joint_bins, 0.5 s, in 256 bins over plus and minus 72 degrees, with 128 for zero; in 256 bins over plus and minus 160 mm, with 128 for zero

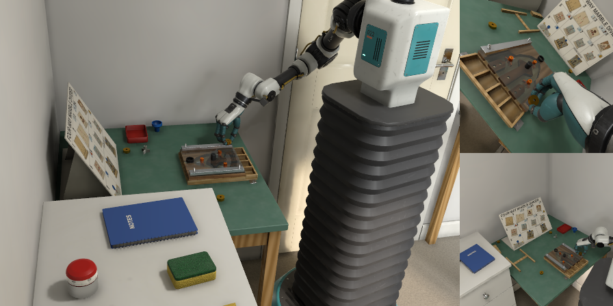R joints -30 45 112 31 -40 14, 320 -392 63, -1 1 -100, 99 11 -1, 17, tips 14 32 124, 23 65 125, 6 63 124, -10 40 59, -21 40 53. Torso joints 453. Base. Camera 1177 1113 978, -44 -76 -49, -88 47 6

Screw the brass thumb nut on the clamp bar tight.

149 83 122 54 74 209 7 127 123 131 128 131 129 129 130 129 128 129 127 128 129 127 128 128 128 128
